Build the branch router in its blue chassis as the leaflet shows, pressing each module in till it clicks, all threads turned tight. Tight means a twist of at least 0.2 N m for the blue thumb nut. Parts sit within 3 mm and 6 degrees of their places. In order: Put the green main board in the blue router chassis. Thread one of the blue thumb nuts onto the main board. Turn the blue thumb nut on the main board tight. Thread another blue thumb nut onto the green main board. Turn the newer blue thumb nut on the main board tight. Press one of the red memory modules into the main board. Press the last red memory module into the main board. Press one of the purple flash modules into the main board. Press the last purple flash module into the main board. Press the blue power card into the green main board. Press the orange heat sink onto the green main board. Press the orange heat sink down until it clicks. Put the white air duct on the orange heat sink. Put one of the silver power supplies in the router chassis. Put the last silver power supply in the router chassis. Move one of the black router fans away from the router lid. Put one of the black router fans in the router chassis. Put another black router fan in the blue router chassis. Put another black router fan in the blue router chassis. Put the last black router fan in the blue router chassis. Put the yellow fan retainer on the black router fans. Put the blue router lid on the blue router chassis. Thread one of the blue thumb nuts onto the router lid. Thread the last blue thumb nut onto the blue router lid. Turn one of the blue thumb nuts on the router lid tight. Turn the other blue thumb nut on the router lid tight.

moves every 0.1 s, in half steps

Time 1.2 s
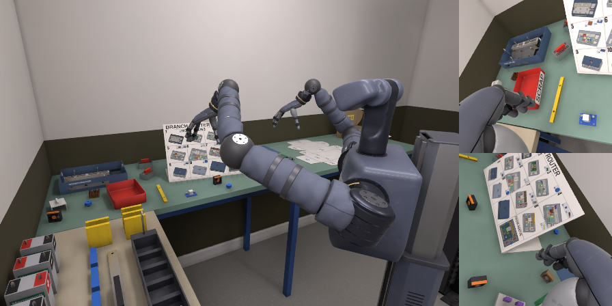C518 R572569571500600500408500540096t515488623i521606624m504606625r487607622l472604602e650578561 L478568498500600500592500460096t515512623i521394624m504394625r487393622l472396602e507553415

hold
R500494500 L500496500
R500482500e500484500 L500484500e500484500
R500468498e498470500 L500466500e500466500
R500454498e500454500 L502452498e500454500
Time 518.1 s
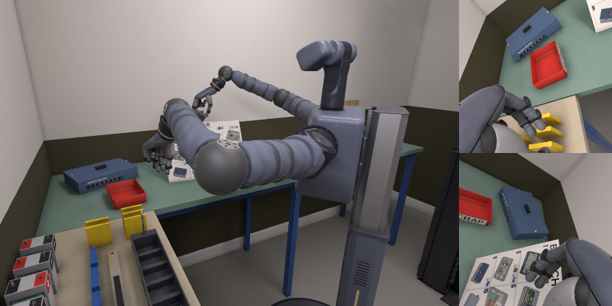C518 R471555575495600501400495498024t515527624i524566625m507566625r490540566l479539559e568537587 L449577449500600500573500432019t515471624i524436625m506436625r490460566l478461559e498541354

B500500424
L502498502 B500500422
R504500500 B500500422
B500500424
B500500428
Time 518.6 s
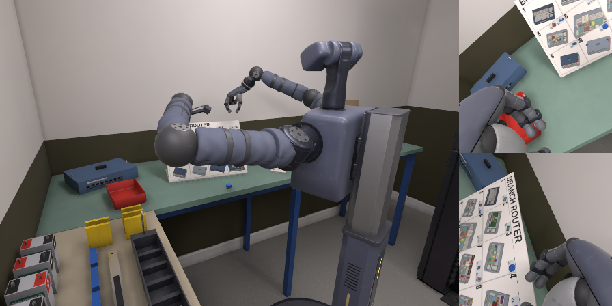C518 R511555605496600502404495526024t515527624i524566625m507566625r490540566l479539559e606537589 L453577491500600500551500414019t515471624i524436625m506436625r490460566l478461559e473541386

B500500433
B500500441
L500500498 B500500451
B500500462
R496498498 L498500496 B500500473
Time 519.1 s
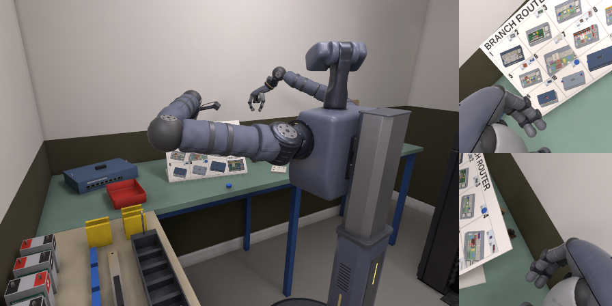C518 R540555619496600503410495544024t515527624i524566625m507566625r490540566l479539559e633537584 L462577517500600500534500406019t515471624i524436625m506436625r490460566l478461559e461541413

B500500484
R494500498 L496500496
R496500498
hold
hold
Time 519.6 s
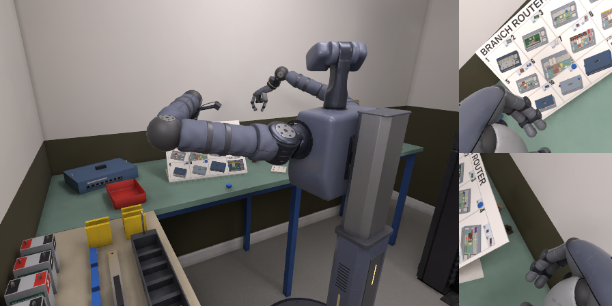C518 R542555619496600503411495546024t515527624i524566625m507566625r490540566l479539559e636537583 L462577519500600500532500405019t515471624i524436625m506436625r490460566l478461559e460541416

hold
L523510510500504500500t500504500i500496500m500496500
L549522521500508500500t500509500i500491500m500491500
L574536535500512500500t500508500
L593546544500514500500
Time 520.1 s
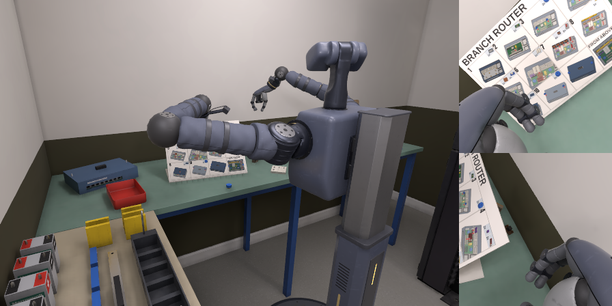C518 R542555619496600503411495546024t515527624i524566625m507566625r490540566l479539559e636537583 L474583524500600500526500403035t515478624i524428625m506428625r490460566l478461559e459540421

L603552549500516500500e491480574
L603554547500516500500
L593560542500514500500
L580568535500512498500
L553576523500508498500
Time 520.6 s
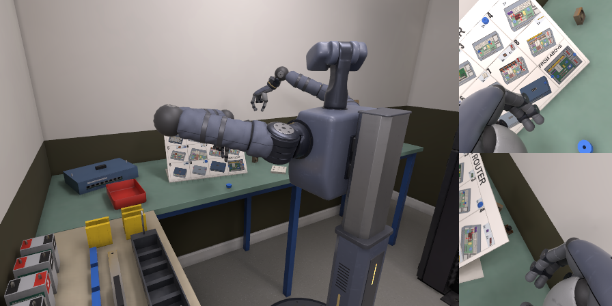C518 R542555619496600503411495546024t515527624i524566625m507566625r490540566l479539559e636537583 L499600536500600499513500401037t515479624i524427625m506427625r490460566l478461559e457538443

L525584512e496530536
L510586503502502500500e497534522
L502582498e499538518
L500568498
L500548500
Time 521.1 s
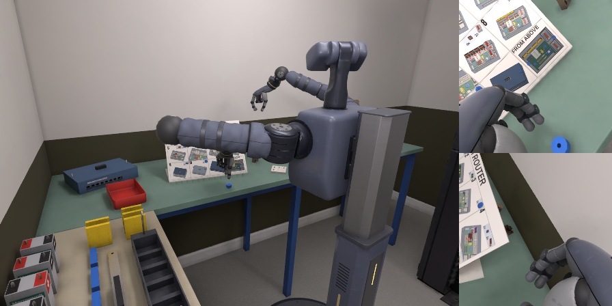C518 R542555619496600503411495546024t515527624i524566625m507566625r490540566l479539559e636537583 L501620536500600500512500401037t515479624i524427625m506427625r490460566l478461559e456547450

L500524500
hold
L498500500
hold
L500504500
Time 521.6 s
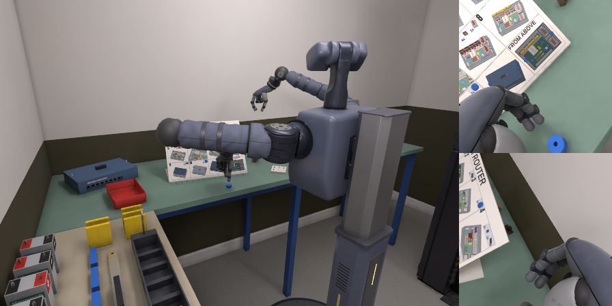C518 R542555619496600503411495546024t515527624i524566625m507566625r490540566l479539559e636537583 L500622536500600500512500401037t515479624i524427625m506427625r490460566l478461559e456549450

L504522500
L504540500
L504546500
L502540500
L500524500
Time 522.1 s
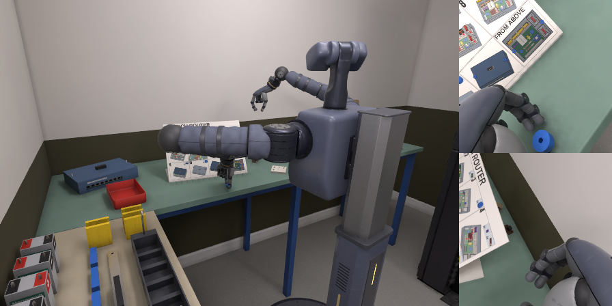C518 R542555619496600503411495546024t515527624i524566625m507566625r490540566l479539559e636537583 L501632536500600500512500401037t515479624i524427625m506427625r490460566l478461559e456555452

hold
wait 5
L500498502
hold
hold
hold
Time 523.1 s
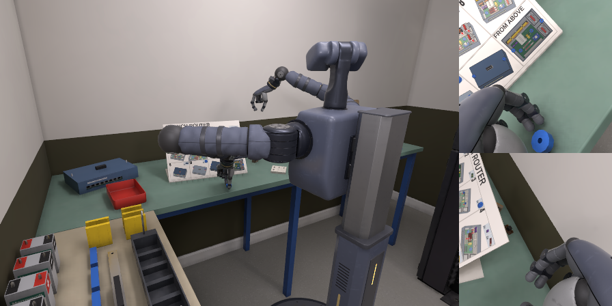C518 R542555619496600503411495546024t515527624i524566625m507566625r490540566l479539559e636537583 L501632537500600500512500401037t515479624i524427625m506427625r490460566l478461559e456555453

Lt500495500i500504500m500505500
hold
Lt500495500i500504500m500505500
Lt500496500i500504500m500505500
Lt500496500i500504500m500505500
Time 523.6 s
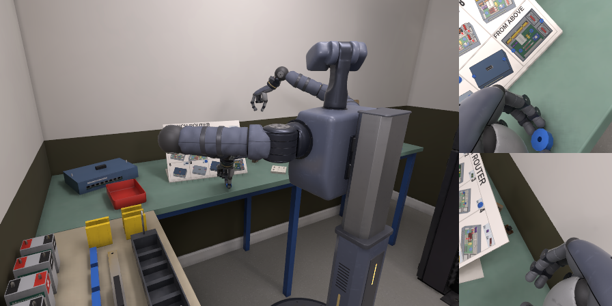C518 R542555619496600503411495546024t515527624i524566625m507566625r490540566l479539559e636537583 L501632537500600500512500401024t515473624i524433625m506434625r490460566l478461559e456555453

Lt500496500i500504500m500505500
Lt500496500i500504500m500505500
Lt500501500i500504500m500505500
Lt500495499i499501500m500502499
Lt501489497i499503499m500503498r500500498l501500498
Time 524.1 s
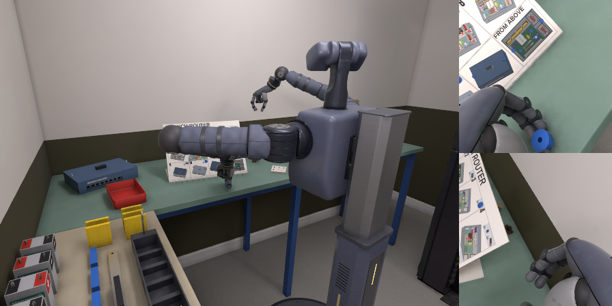C518 R542555619496600503411495546024t515527624i524566625m507566625r490540566l479539559e636537583 L501632537500600500512500401020t515472625i524436625m506438626r490460566l478461559e456555453

Lt502483495i499504498m500504497r500500497
Lt501486496l501499497
L500490500t501486496i499508498m500507497r500500497
Re500502500 L502470500r500500497l500500498e500478498
L500444500l500500498e500462494
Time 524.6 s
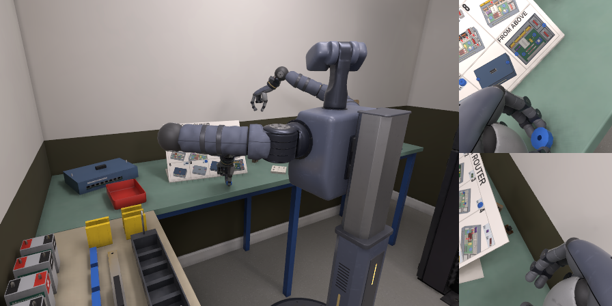C518 R542555619496600503411495546024t515527624i524566625m507566625r490540566l479539559e636537583 L501628537500600500512500401018t515470624i524435625m507438625r490460561l479460556e456554452

L500420498r500500497l500500498e499452484
L500412498e501450482
L500416500r500499497l500499498
L500434500
L502452500
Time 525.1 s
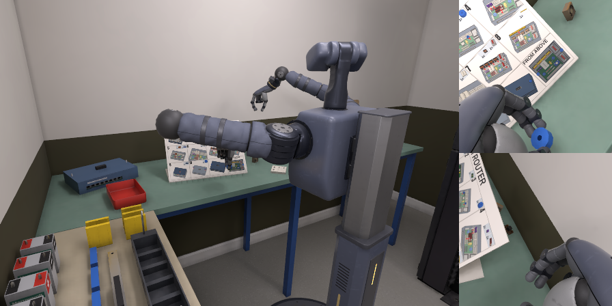C518 R542555619496600503411495546024t515527624i524566625m507566625r490540566l479539559e636537583 L501608537500600500512500401018t515470624i524435625m507438625r490459558l478459553e457542448

L500472500r499499498l500499498
L500488500
hold
Lr500498499
hold
R505500490 L500486500
R514500475 L500460500
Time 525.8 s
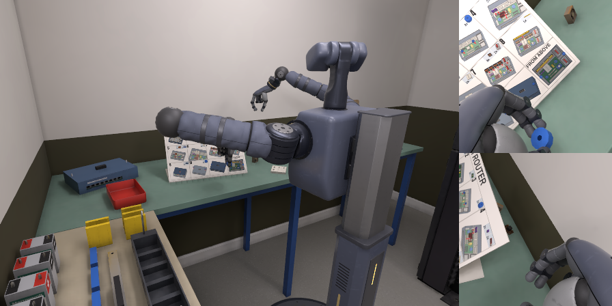C518 R542555619496600503411495546024t515527624i524566625m507566625r490540566l479539559e636537583 L501604537500600500512500401018t515470624i524435625m507438625r490457555l478458551e457540448

R525500462 L486432499500498500500
R533498450 L464414494500494500500e504464462
R529498450 L431422489500488500500
R521500461 L397454485500482500500
R510502477 L375484484500480498500
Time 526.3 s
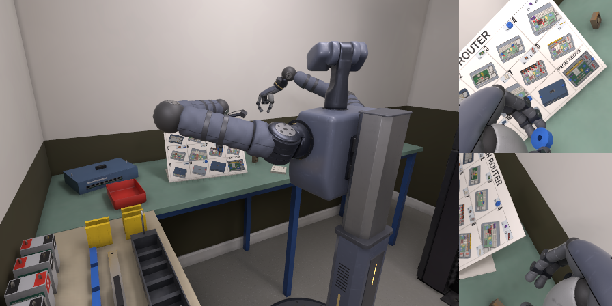C518 R550555607496600504411495546024t515527624i524566625m507566625r490540566l479539559e646538582 L487587535500600500520500402018t515470624i524435625m507438625r490457555l478458551e458535437

L369498483500480498500
R500500498 L371502484500480500500e501516458
L373500482500480502500e502510468
L373498482500478502500e502510476
L373502482500478500500e501510486
